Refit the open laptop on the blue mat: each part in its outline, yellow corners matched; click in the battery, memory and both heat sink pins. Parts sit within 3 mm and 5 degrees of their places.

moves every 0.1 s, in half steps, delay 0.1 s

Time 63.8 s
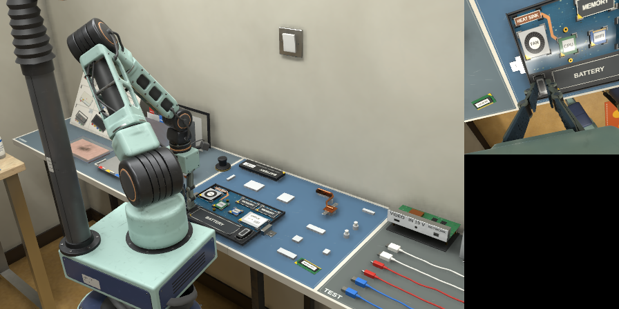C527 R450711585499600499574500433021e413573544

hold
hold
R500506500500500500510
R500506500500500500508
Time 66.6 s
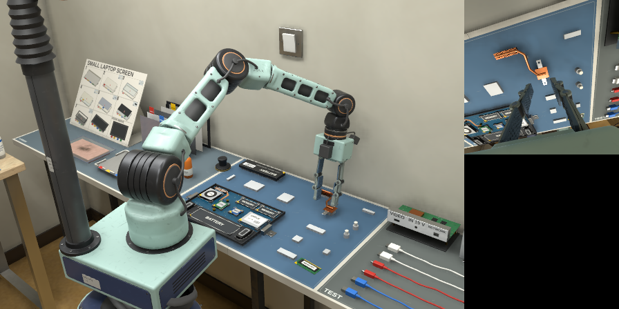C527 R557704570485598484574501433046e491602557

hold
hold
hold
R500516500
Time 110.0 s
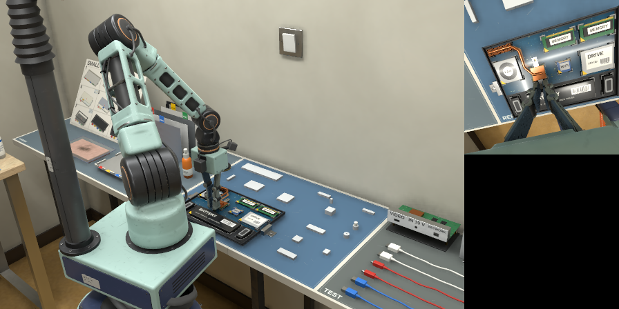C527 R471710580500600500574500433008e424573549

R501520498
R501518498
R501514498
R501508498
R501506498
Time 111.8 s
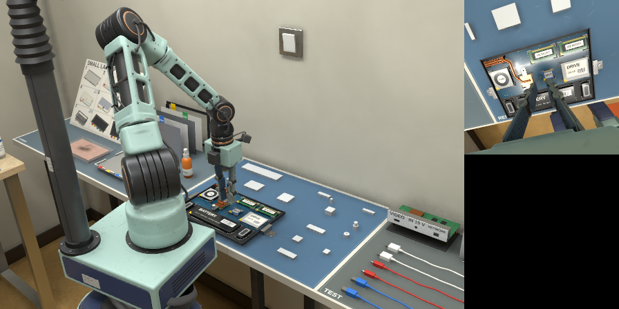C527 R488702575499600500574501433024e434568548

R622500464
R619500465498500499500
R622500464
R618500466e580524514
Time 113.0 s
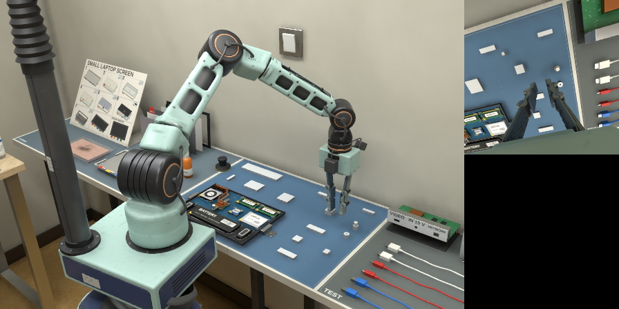C527 R565702553499600500574501433024e490589551

R553508484
R531508491
hold
R502500501
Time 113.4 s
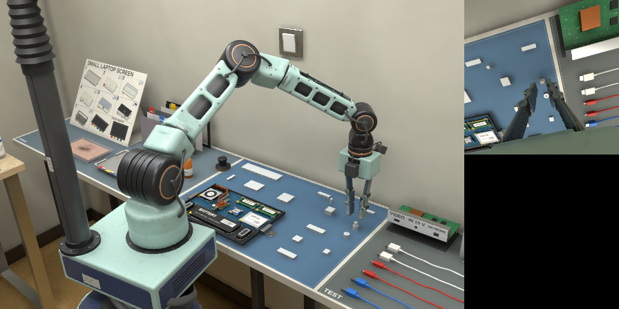C527 R573704550499600500574501433024e496593549

hold
hold
R500516500
R500532500
R501536498
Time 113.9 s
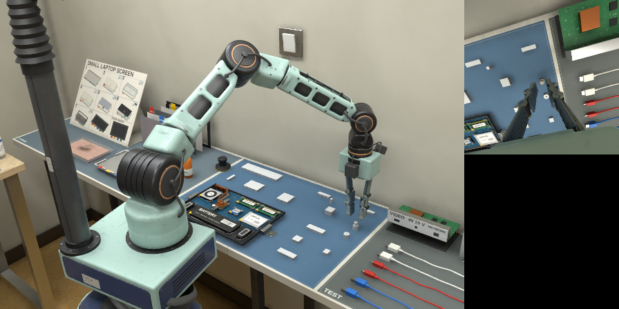C527 R573706550499600500574500433024e497594549

R501528498
R500516500
hold
hold
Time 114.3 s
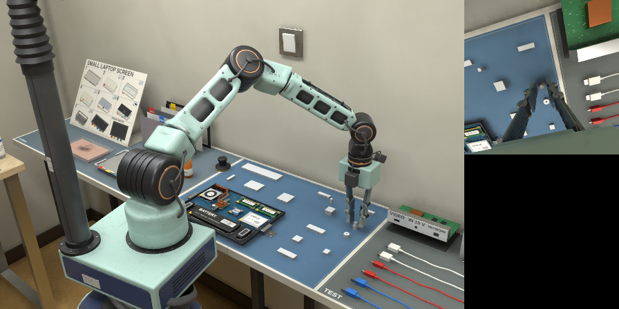C527 R573711550499600500574500433024e498596550

R500500500500500500476
hold
R500502500
hold
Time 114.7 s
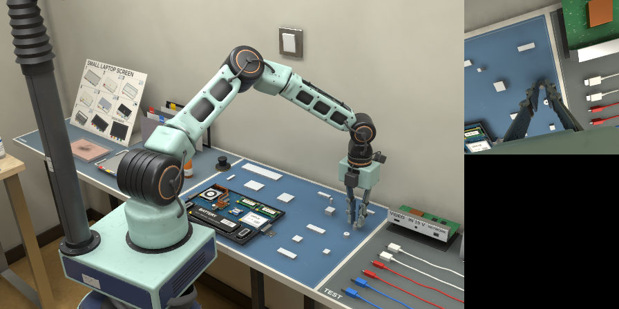C527 R573711550499600500574500433011e498596550

hold
hold
hold
hold
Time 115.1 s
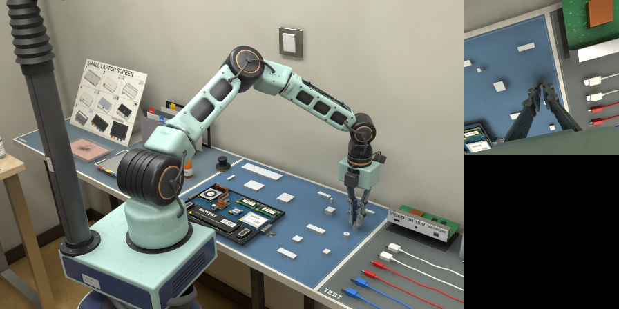C527 R573711550499600500574500433008e498596550

R500484500
R495468502
R474454511e464468509
R450452524
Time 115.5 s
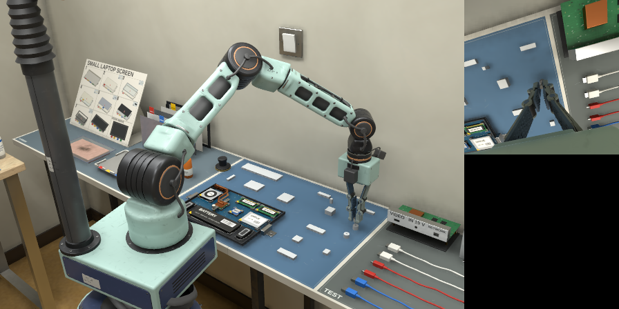C527 R571705551500600500574501433008e495592550

R420468538
R400486545
R389496549e411466520
R386498551e409472519
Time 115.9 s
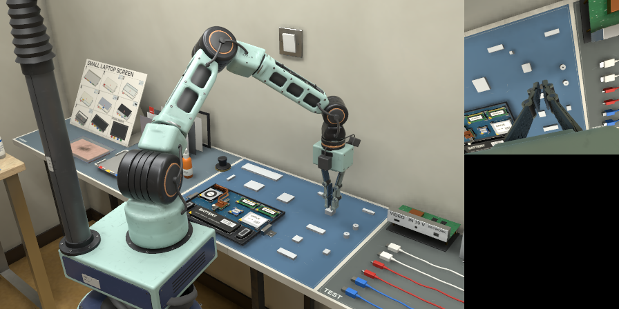C527 R551701560500600500574500433008e477582554

R389500551e412474513
R391500550e418478507
R391500550e419480501
R389500551e420482499
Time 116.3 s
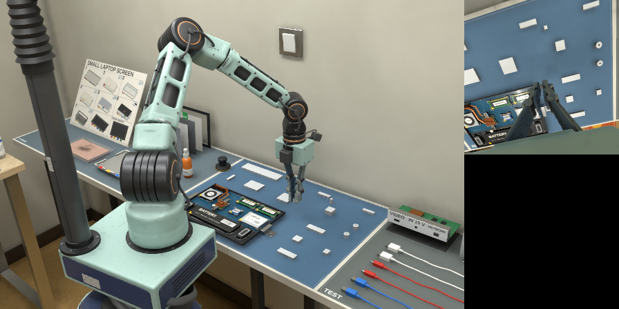C527 R526701571500600500574500433008e458577555

R389500551e419484496
R391502550e422490494
R389502551e422492489
R389500549e425496488
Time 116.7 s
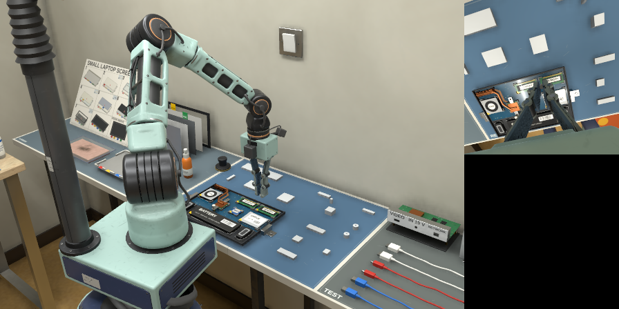C527 R502701582500600499574499433008e440575554

R401504544e436500489
R418508537e452504493
R442512526e468506497
R465514516e483508502
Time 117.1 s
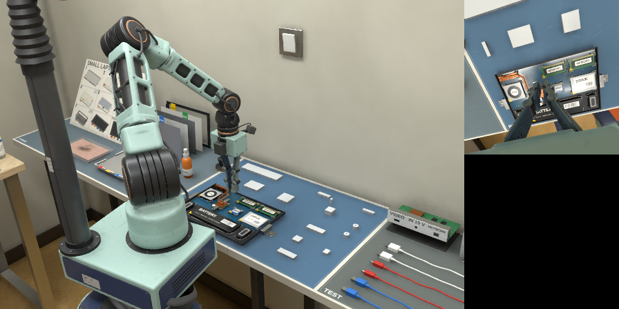C527 R485702590500600499574499433008e430575552

R485510508502500501500
R496504503
hold
hold
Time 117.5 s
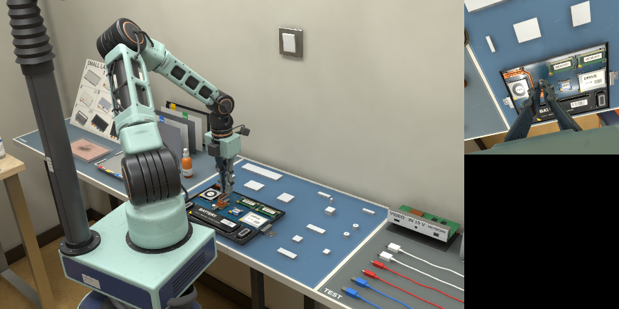C527 R482704591500600500574500433008e428576553

R502510501
R502520501
R502520501
R500514500
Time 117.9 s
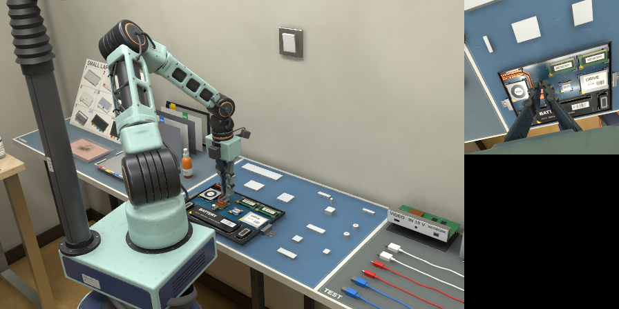C527 R482707591500600500574500433008e428578554

R500512500
R500512500
R500514500
R501518498
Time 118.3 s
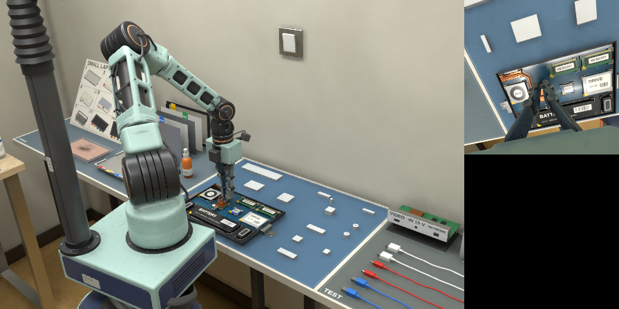C527 R482709591500600500574500433008e429579555

R501520498
R501518498
R501518498
hold
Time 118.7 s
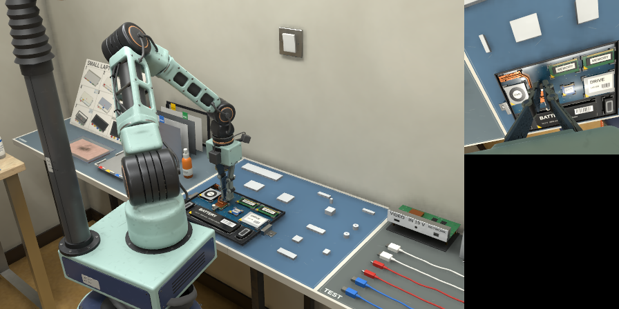C527 R482710591500600500574500433008e430579556

R501512498
R501506498
R501504498
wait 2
R501504498500500500510
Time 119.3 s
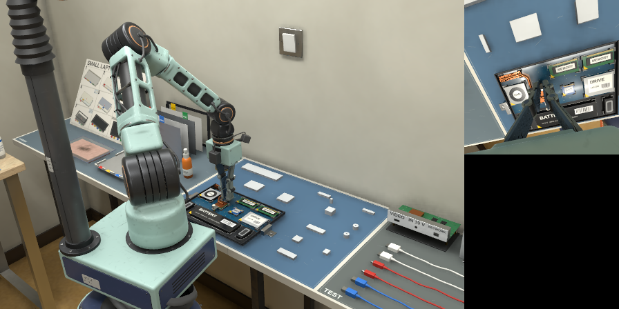C527 R482710591500600500574500433008e429579555

R501504498500500500509
hold
hold
R500490500
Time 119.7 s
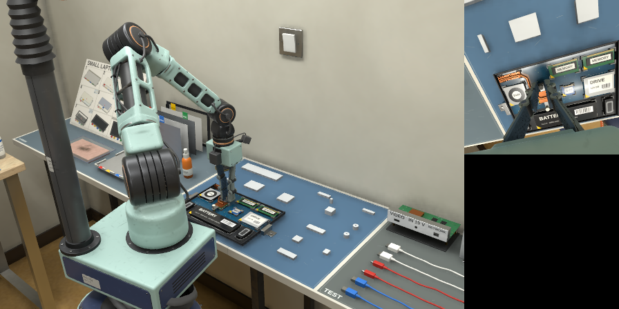C527 R482710591500600500574500433017e430579556

R500474500e491490491
R500452500500500500540e487480482
R500428500500500500540e487466469
R500414500500500500540e486458461
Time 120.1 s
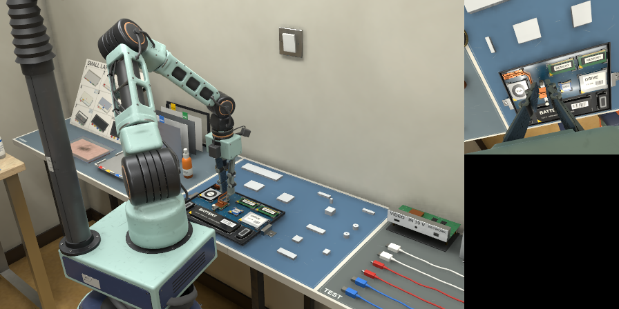C527 R482700591500600500574500433027e427574551

R500408500500500500540e487458460
R500428500498500499540e491470469
R500462500497500501536
hold
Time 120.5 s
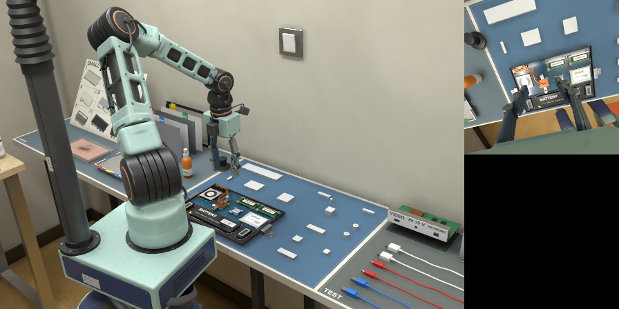C527 R482685591500600500574500433083e425567544

hold
R500500500
hold
hold
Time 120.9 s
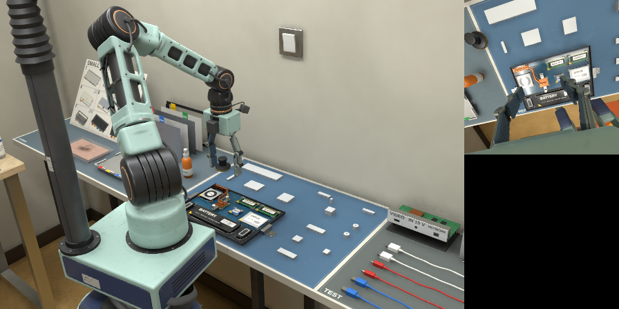C527 R482685591499600500574500433090e426567544

hold
hold
hold
hold
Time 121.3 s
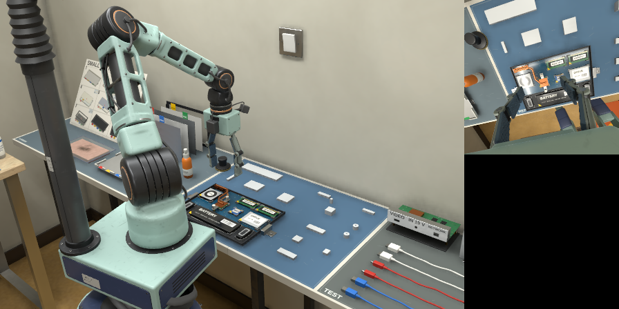C527 R482685591499600500574500433090e426567544

hold
hold
hold
hold
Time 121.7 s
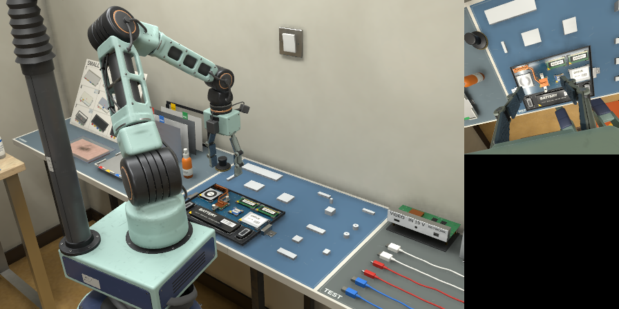C527 R482685591499600500574500433090e426567544

done
